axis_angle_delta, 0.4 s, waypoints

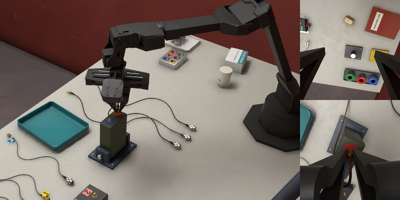R 417 -141 957, -2 -2 -100, -92 -40 2, 7. L 397 470 1119, -3 -7 -100, 1 100 -7, 66. Camera -73 715 1734, 34 -72 -60, -88 -47 6

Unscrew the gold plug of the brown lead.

right position: 0.0 0.0 0.0; rotation: 0.12 0.12 0.99 1.0; gripper: 2.2
left position: 0.0 0.0 0.0
